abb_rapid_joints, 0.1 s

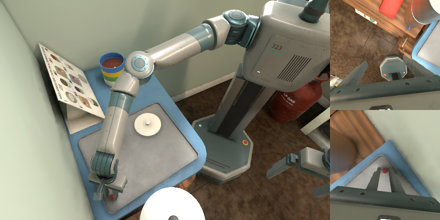R joints 84 41 -112 54 101 -55 5, 779 -461 42, 19 2 -98, 11 -99 0, 31. L joints 102 29 -89 107 -78 93 -102, 560 99 318, 0 0 -100, 0 -100 0, 128. Torso joints 758. Base. Camera 869 -239 902, -55 -18 -81, -38 92 6
T_ROB_R: MoveAbsJ [84.4,40.6,-112.4,53.7,101.2,-55.1,5.5], vmax, fine, tool0;
T_ROB_R: g_MoveTo 30.7;
T_ROB_L: MoveAbsJ [101.7,29.3,-89.1,106.6,-78.5,93.4,-102.3], vmax, fine, tool0;
T_ROB_L: g_MoveTo 128.0;
Set_torso [758.5];
Set_base [0.0,0.0,0.0];

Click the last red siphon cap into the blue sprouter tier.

T_ROB_R: MoveAbsJ [83.1,40.2,-112.1,52.8,101.0,-54.2,5.1], vmax, fine, tool0;
T_ROB_L: MoveAbsJ [101.7,29.3,-89.1,106.6,-78.5,93.4,-102.2], vmax, fine, tool0;
Set_base [0.0,-0.1,0.0];
